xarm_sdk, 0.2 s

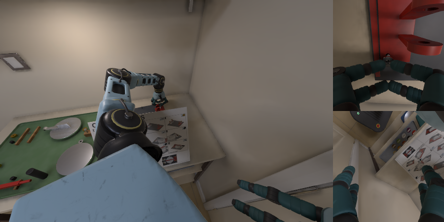R 263 -25 1157, 1 39 -92, -48 81 34, 112, tips 19 -66 131, 19 66 131, -19 66 131, -19 -66 131. L 362 646 853, 0 0 -100, -97 23 0, 6, tips 19 10 110, 19 -12 110, -19 -7 108, -19 7 108. Base. Head 60 46. Camera 93 72 1437, 35 60 -72, 87 -50 0
right.set_servo_cartesian([263.3, -25.2, 1156.9, 159.8, 11.0, -153.5])
right.set_gripper_position(850)
right.move_thumb(18.6, -66.0, 131.1)
right.move_index(18.6, 65.8, 131.2)
right.move_middle(-18.6, 65.8, 131.2)
right.move_ring(-18.6, -65.9, 131.1)
left.set_servo_cartesian([361.9, 646.0, 852.6, 180.0, 0.3, -103.3])
left.set_gripper_position(45)
left.move_thumb(18.6, 10.1, 110.5)
left.move_index(18.6, -12.1, 110.2)
left.move_middle(-18.6, -6.5, 107.8)
left.move_ring(-18.6, 6.5, 107.7)
base.move(0.0, 0.0, 0.0)
head.move(60.0, 45.7)

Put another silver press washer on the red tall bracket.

right.set_servo_cartesian([263.5, -25.3, 1156.8, 159.8, 11.1, -153.4])
right.move_thumb(18.6, -65.8, 131.2)
right.move_index(18.6, 65.7, 131.2)
right.move_middle(-18.6, 65.7, 131.2)
right.move_ring(-18.6, -65.7, 131.2)
left.set_servo_cartesian([362.3, 646.0, 846.5, 179.9, 0.2, -103.3])
left.set_gripper_position(0)
left.move_thumb(18.6, 5.7, 107.7)
left.move_index(18.6, -6.5, 106.6)
left.move_middle(-18.6, -5.1, 107.0)
left.move_ring(-18.6, 5.1, 106.9)
base.move(0.1, 0.0, 0.0)
